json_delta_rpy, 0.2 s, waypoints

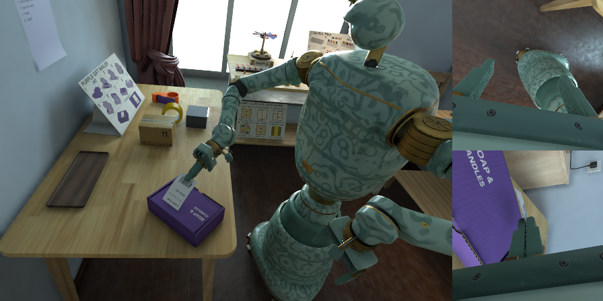R 581 -84 889, 77 49 -42, 36 22 91, 0. L 323 329 930, 7 -16 -98, -4 -99 16, 93. Base. Camera 746 528 1516, -34 -71 -61, -93 35 11

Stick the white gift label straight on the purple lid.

{"right": {"position": {"x": -1.0, "y": 0.3, "z": -12.9}, "rotation": {"roll": 0.0, "pitch": -0.1, "yaw": -0.4}}, "left": {"position": {"x": 0.2, "y": 0.2, "z": -0.1}}, "base": {"forward": -0.1, "left": 0.1, "turn_left": 0.0}}
